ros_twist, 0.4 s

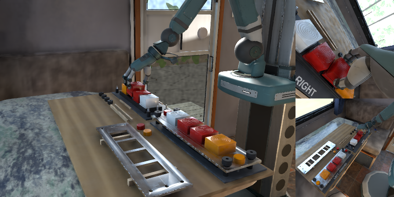R 518 -142 399, 9 -28 -95, 100 3 9, 50, tips 15 14 124, 24 79 125, 7 79 125. Base. Camera 941 862 681, -41 -86 -30, -90 43 0

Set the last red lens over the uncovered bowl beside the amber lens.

twist: {linear: {x: -0.006, y: 0.005, z: -0.009}, angular: {x: 0.00, y: 0.00, z: 0.00}}
gripper: {position: 0.036}
thumb: {thumb_x: 0.000, thumb_y: 0.000, thumb_z: 0.000}
index: {index_x: 0.000, index_y: 0.000, index_z: 0.000}
middle: {middle_x: 0.000, middle_y: 0.000, middle_z: 0.000}
cmd_vel: {linear: {x: 0.000, y: 0.000}, angular: {z: 0.000}}
